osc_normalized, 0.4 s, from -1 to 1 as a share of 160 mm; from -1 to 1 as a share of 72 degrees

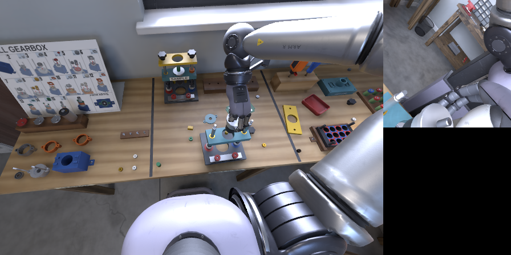R 322 -160 231, 1 -1 -100, -100 -2 -1, 42, tips 14 10 105, 22 64 105, 6 65 105, -8 36 47. Base. Head -6 63. Camera 113 -8 615, 45 -4 -89, -10 -99 0

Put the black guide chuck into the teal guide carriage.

[0.003, -0.002, -0.024, -0.001, -0.003, -0.002, 0.32, 0.000, 0.000, 0.000, 0.000, 0.000, 0.000, 0.000, 0.000, 0.000, 0.000, 0.000, 0.000, 0.000, 0.000, 0.000, 0.000, 0.000]
